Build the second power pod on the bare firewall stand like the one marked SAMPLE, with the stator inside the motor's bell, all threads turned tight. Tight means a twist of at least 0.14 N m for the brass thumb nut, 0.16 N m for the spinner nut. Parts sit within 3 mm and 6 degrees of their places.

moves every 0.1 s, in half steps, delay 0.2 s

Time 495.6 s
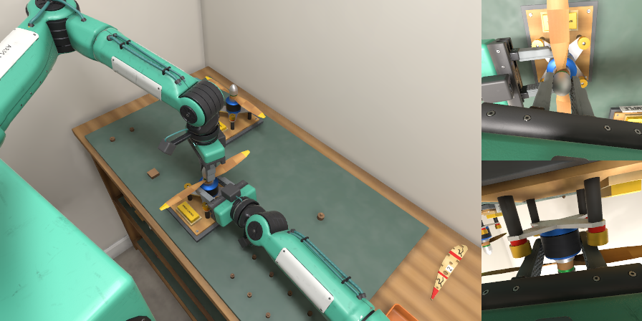C548 R482668385434520572426500433050e570647269 L483657382500600500470500595024e403585426

L499498497500616500500e499504502
L499498497500616500500
L499498497500614500500e503502499
L499498497498614499500
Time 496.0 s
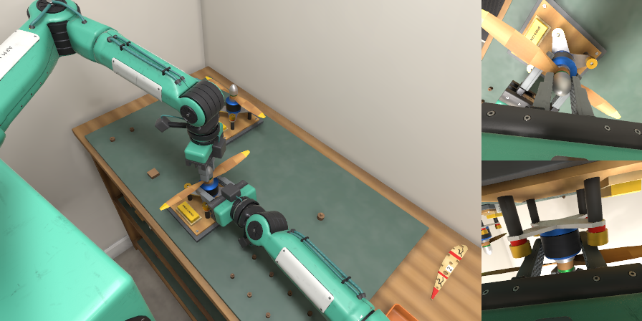C548 R482668385434520572426500433050e570647269 L483657383500600500550500587024e403586426

L499498497498616499500e500502500
L498496499500616500500
L498496499500614500500
L499498497500614500500e496506503
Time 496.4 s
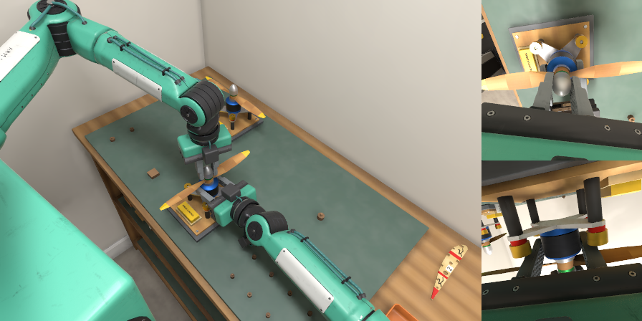C548 R482667385434520572426500433050e570647269 L483657383500600500598500522024e403586426

L499496497500616500500
L499496497500616500500e503502499
L498496499498616499500
L498496499498614499500e497502501
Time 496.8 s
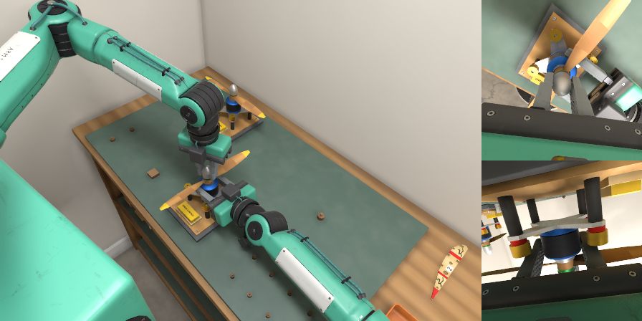C548 R482667385434520572426500433050e570647269 L483657382500600500582500443024e403587426

L498496499500616500500
L499496497500608500511
L499498497500570500500
hold
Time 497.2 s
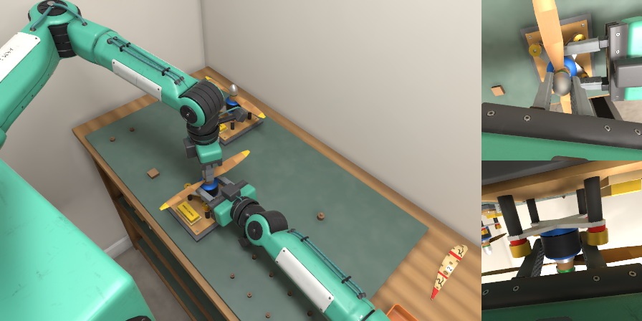C548 R482667385434520572426500433050e570647269 L483657383500600500515500401024e402588426

L496498498500504500500
hold
hold
hold
